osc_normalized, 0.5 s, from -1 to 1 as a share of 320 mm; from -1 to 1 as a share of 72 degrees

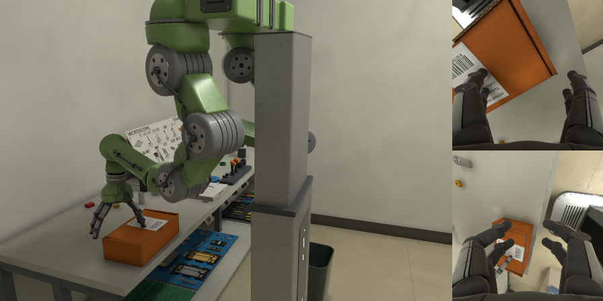R 249 -144 157, 33 5 -94, -93 -14 -34, 50, tips 19 -33 146, 18 33 147, -18 33 147, -18 -33 147. L 385 91 88, 3 5 -100, 55 83 6, 126, tips 18 74 147, 18 -75 146, -18 -78 145, -18 74 147. Base. Camera -316 909 596, 36 -90 -25, -93 -37 -2

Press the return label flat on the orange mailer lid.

[0.000, 0.000, 0.000, 0.000, 0.000, 0.000, 0.20, 0.000, 0.000, 0.000, 0.000, 0.000, 0.000, 0.000, 0.000, 0.000, 0.000, 0.000, 0.000, 0.044, 0.029, 0.002, 0.000, 0.000, 0.000, -1.00, 0.000, 0.000, 0.000, 0.000, 0.002, 0.003, 0.000, 0.017, 0.007, 0.000, 0.000, 0.000, 0.000, 0.000, 0.000]
